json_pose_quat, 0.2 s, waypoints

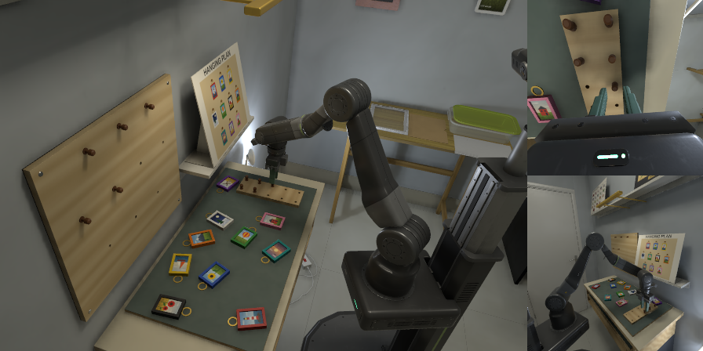R 386 -447 68, 0 0 -100, -38 -93 0, 29. Base. Camera 574 741 953, -10 -80 -59, -100 8 6
{"arm": {"position": [0.386, -0.447, 0.068], "rotation": [0.001, 0.981, -0.193, -0.001], "gripper": 0.029}, "base": [0.000, 0.000, 0.000]}

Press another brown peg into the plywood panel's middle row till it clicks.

{"arm": {"position": [0.388, -0.447, 0.044], "rotation": [0.000, 0.981, -0.193, -0.001]}, "base": [0.000, 0.000, -0.001]}
